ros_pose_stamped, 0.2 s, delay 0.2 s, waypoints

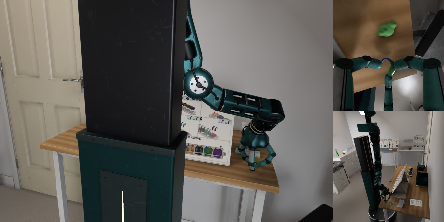R 266 -312 28, 7 -14 -99, -68 -73 5, 31, tips 0 -25 136, 20 12 136, -20 12 136. Base. Camera -565 -222 446, 92 29 -27, 31 -95 3
pose: {position: {x: 0.2656, y: -0.3119, z: 0.0282}, orientation: {x: 0.927, y: -0.365, z: 0.061, w: 0.054}}
gripper: {position: 0.0310}
thumb: {thumb_x: 0.0000, thumb_y: -0.0249, thumb_z: 0.1361}
index: {index_x: 0.0202, index_y: 0.0116, index_z: 0.1359}
middle: {middle_x: -0.0201, middle_y: 0.0116, middle_z: 0.1357}
base: {forward: 0.0000, left: 0.0000, turn_left: 0.000}

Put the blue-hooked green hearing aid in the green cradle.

pose: {position: {x: 0.2642, y: -0.3184, z: 0.0346}, orientation: {x: 0.969, y: -0.122, z: 0.145, w: 0.160}}
gripper: {position: 0.0273}
thumb: {thumb_x: 0.0000, thumb_y: -0.0235, thumb_z: 0.1349}
index: {index_x: 0.0181, index_y: 0.0106, index_z: 0.1349}
middle: {middle_x: -0.0183, middle_y: 0.0107, middle_z: 0.1346}
